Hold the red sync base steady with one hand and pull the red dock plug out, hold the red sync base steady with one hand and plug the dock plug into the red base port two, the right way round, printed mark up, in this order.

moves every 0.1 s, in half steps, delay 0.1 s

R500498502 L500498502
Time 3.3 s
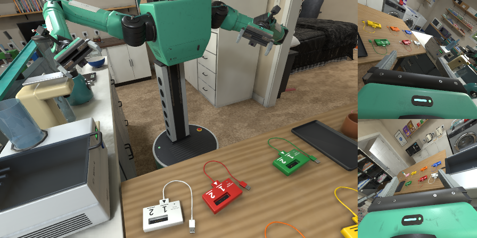C536 R427537385566507425430541442110e352502504 L570552431455522414415461535110e647570549

Re502488496
Re509468493
Re516454486
Re520446482
R500500504e522444480
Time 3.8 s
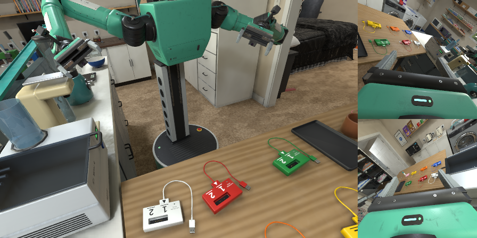C536 R427537385566507425430541442110e354495502 L570552431455522414415461535110e647570549

Re527444477
Re529442473 L500498504
Re531444471
Re522462478
hold
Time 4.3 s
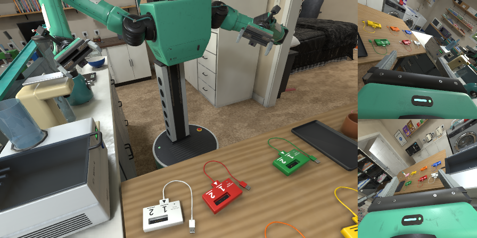C536 R427537385566507425430540442110e362479496 L570552431455522414415461535110e647570549

hold
R509494493495504506460 L490492483504494498460
R524490480489508511460 L478486457508488497460
R544490468482506516460e471542467 L467482432513480493460
R558490462478504520460e478534439 L461478415513474491460
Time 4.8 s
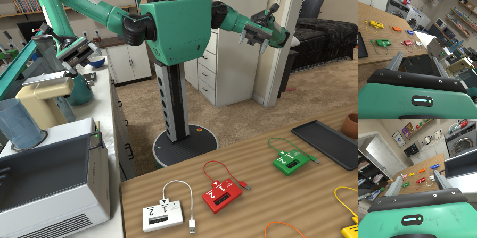C536 R431535382563506422425533442076e360481494 L567550425460527412412461528069e646573539

R561492458474506519477e491518417 L457476411509470491460
R559494456472508517500e503506400 L457478413503470490475
R555496456472510517500e514502389 L461482413493470491500
R555498458472514517500e518506385 L463486410485472490500
R559500460474518517500e522516384 L463488408477478490500
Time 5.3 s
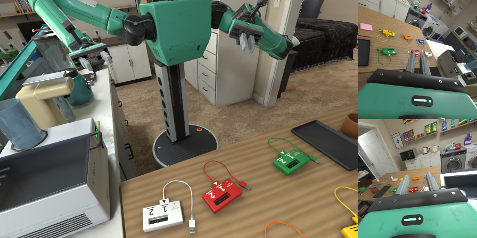C536 R447534368557498418418504443046e359485470 L556545399488531406405468502014e631575498

R560504462480520518500e526526386 L465490408471484489500
R558508468486524521500 L467492408469494487500
R551508473492526521500 L469492410472506483500
R542512480498526518500 L476496423478514484500
R536512484501524514500e529544421 L482498438481518486500
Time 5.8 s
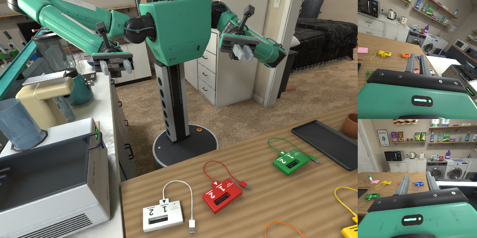C536 R463537358539495408409481463046e366492441 L546543373496508400402481503014e615578481

R534514485503520512500e542524426 L488498446485520486500
R538518484507518511500e572476427 L489500453489520487500
R546520485509514507500e596450430 L492502459491520489500
R556524484511514507500e610450431 L494504459491522489500
R567534479517514506500 L491508451492526485500
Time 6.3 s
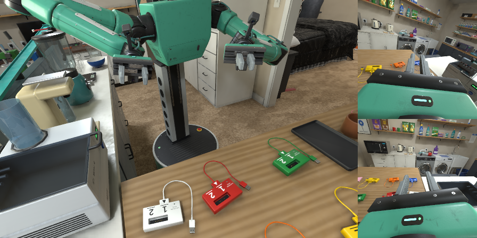C536 R474543353522504403406474478046e382491421 L543543358479498402403493522014e614573478

R575542474526514505500 L490510445494530481500
R575544472530512503500e604482451 L490516443496532481500
R571544471532506501500e569512457 L490522443500532482500
R565546473534498498500e546520469 L488532442506532483500
R561544472533490495500e537514478 L490538447514530485500
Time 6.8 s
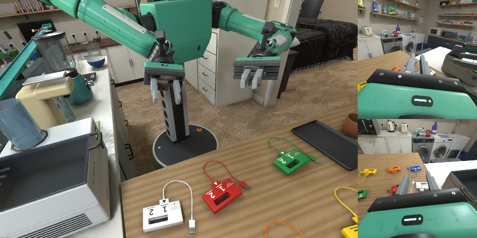C536 R494556345512530405405476481046e410485406 L539548342452501412413509548014e614554471

R559540472529482493500 L493542455524522486500
R557536472525478491500 L498544464530514487500
R551536473521474488500 L501546472534506487500
R549532475518474486500 L502542478534500487500
R538526480511478487500 L501534486527496489500
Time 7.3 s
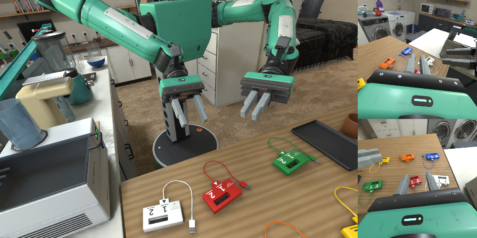C536 R510568336531550419409491460046e416490401 L538561330441527424422504562014e598522459

R530520485507480491500 L501526492521494490500
R519512490505486492500 L500518496513494493500
R511504495503492494500 L500510500509496495500e475504491
R506500501 L500506504
R504498502500498500500
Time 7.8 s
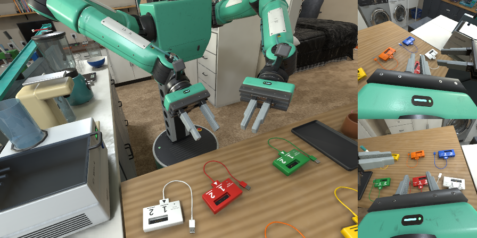C536 R517573333544553427415500448046e416495399 L538567327446542427420500560014e585514455

hold
hold
hold
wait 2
R502496504 L501496506
R501494506 L503496508
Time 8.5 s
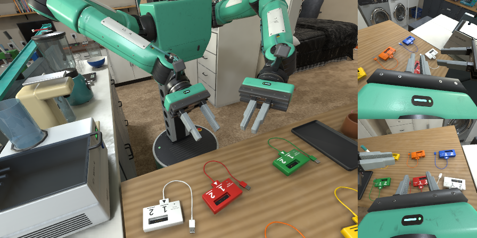C536 R517573333545553428415500448046e416495399 L537568327446542427420500560014e585514455

hold
L502496504
hold
hold
R500500502 L500500504
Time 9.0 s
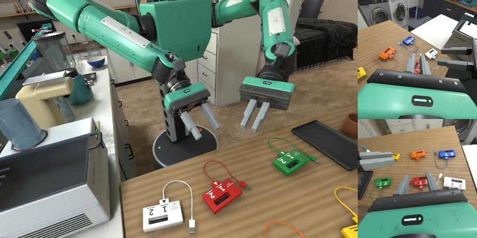C536 R517572333545553428415500448046e416495399 L538567328446542427420500560014e585514455

R502508504e502518496 L501508506e496520496
R502522504e502532496 L502522504e496534498
R500536502e504542496 L502536504e494546495
R500544500e505548494 L500546502e494554495
R500546502e507548495 L500546504e496554496
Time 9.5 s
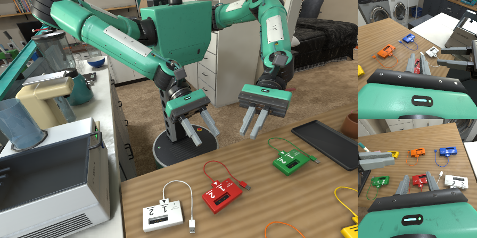C536 R517579333545553428415500448046e416500398 L538574328446542427420500560014e586519455

R500542504e506544497 L502542504e494550495
R502536504e506542497 L502536504e494548497
R502536504e506542497 L500536504e494548495
R500534504e504540498 L502534504e494544497
R500538502e504542498 L502538504e494548497
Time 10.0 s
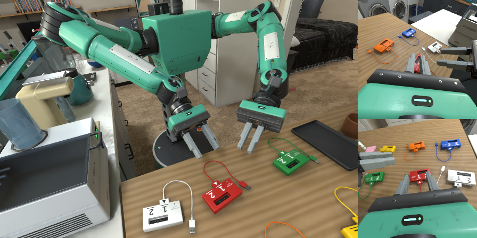C536 R517591333545553428415500448046e416512398 L538586328446542427420500560014e586531455

R500538502e506542499 L500538504e494548497
R502538502e506542497 L502538504e494548497
R502534504e504540498 L502536504e494546497
R500538504e504544496 L502538504e494548497
R500538502e504542496 L500536504e494548495
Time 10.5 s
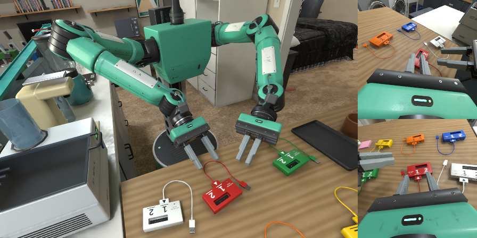C536 R517602333545553428415500448046e416523398 L538597328446542427420500560014e586542455

R500526502e504534500 L500526502e492540497
R502512504e504522502 L502514504e492528497
hold
hold
R500498502
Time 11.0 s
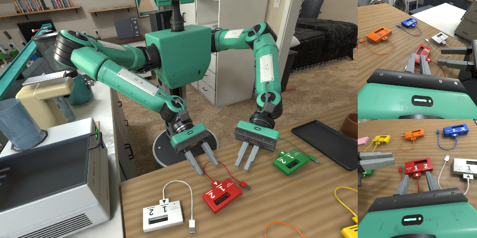C536 R517607333545553428415500448046e416530399 L538602328446542427420500560014e586549455

L500500502
hold
R502504500 L496502498
R504510496 L487508487
R509518493 L478520476e460554478
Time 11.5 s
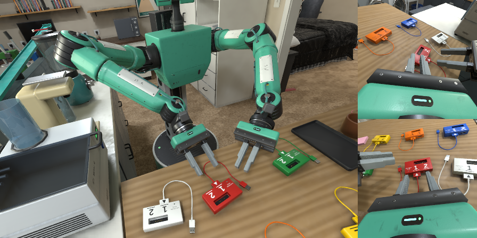C536 R517608333545553428415500448046e416531398 L537603327446542427420500560014e585550455

R509522491 L475532469500498500500e456574479
R511522489 L483536474e456576479
R511518489500498500500 L490536485e461564486
R511516491 L496532496500498500500e477552492
R509514491 L498526502
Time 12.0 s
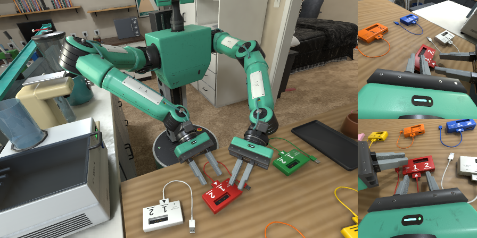C536 R520614329545553428415500447046e419535396 L532612320447542427419500559014e575564450

R507514493 L502524504
R507506493 L499530506
R505506494 L499536506
R504506496 L498540504
R502504496 L498542504
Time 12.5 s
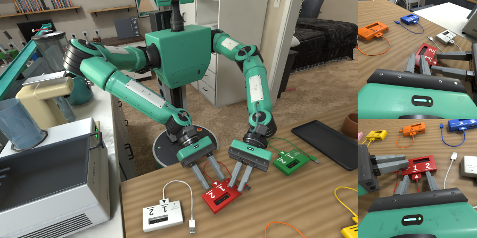C536 R521616328545553428415500447046e422537394 L533614320447540425419500558014e575570450

hold
hold
hold
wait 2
R501502494
R501504494
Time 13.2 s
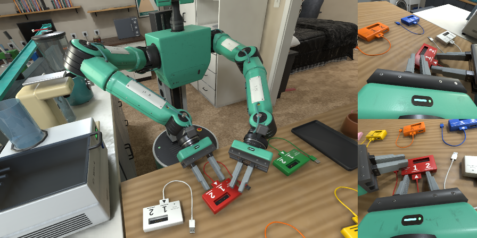C536 R522617327545553428415500447046e423538394 L533614319447538425418500558014e575571450

hold
hold
hold
R504498500500498502500
R506498501
R504498500
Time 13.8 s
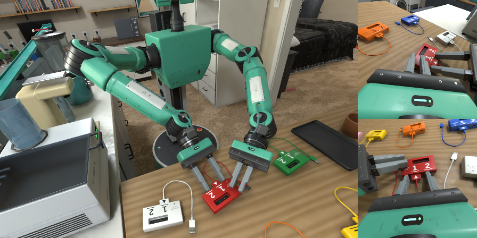C536 R522617327545553428416500446046e423537394 L533614319447538425418500558014e575571450

hold
hold
hold
hold
R500500500502500500500
hold
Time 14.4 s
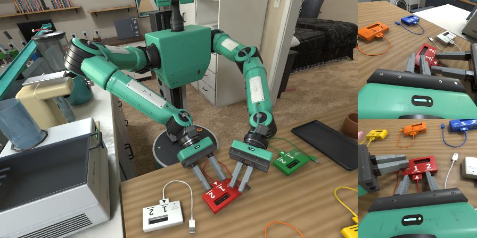C536 R522616327545553428416500446046e423537394 L533614319447538425418500558014e575571450

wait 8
R502502500
hold
hold
R500502498
R500502498500500498460
R500502498500500498460
